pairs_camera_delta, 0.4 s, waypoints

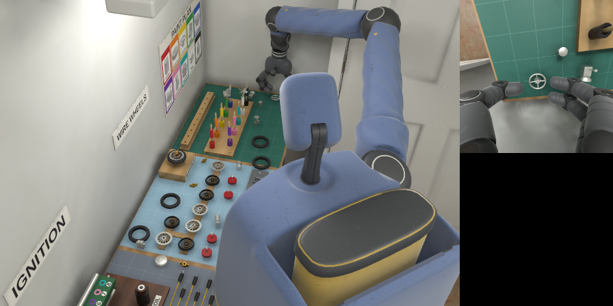R 194 -250 2134, 0 75 66, -91 -28 31, 44, tips 0 -34 159, 15 32 160, -15 32 160. Base. Camera 1249, 1 -75 -66

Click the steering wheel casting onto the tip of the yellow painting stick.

position x=-2 y=+4 z=+3 rotation rx=-0.1 ry=-6.1 rz=-5.3 grip=-1 thumb thumb_x=+0 thumb_y=+0 thumb_z=+0 index index_x=+0 index_y=+0 index_z=+0 middle middle_x=+0 middle_y=+0 middle_z=+0
